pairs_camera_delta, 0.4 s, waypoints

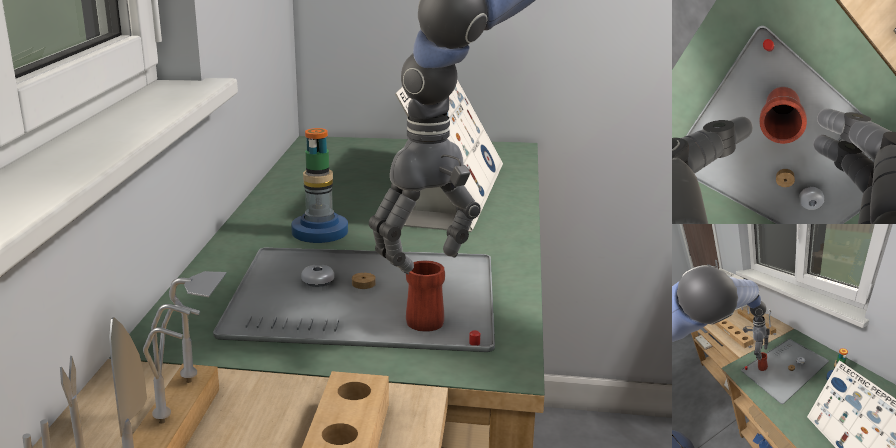R 133 42 1291, 2 93 37, -89 19 -42, 65, tips 0 -44 171, 15 43 173, -15 43 173. Base. Camera 647, -3 -93 -37

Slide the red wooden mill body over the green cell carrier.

position x=+4 y=+60 z=+26 rotation rx=-0.1 ry=+0.0 rz=+0.0 grip=-1 thumb thumb_x=+0 thumb_y=+0 thumb_z=+0 index index_x=+0 index_y=-1 index_z=+0 middle middle_x=+0 middle_y=+0 middle_z=+0 | base forward=+0 left=+0 turn_left=+0.0
